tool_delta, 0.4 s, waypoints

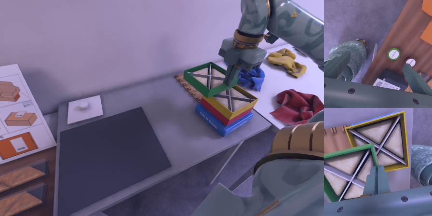R 219 279 396, -2 100 2, 50 3 -86, 2. L -436 299 -229, 1 100 0, -64 1 77, 110. Base. Head -40 46. Camera 454, 0 71 70, 100 0 0

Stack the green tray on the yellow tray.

R520536498500500499498 L500500500 B500500500 E501500
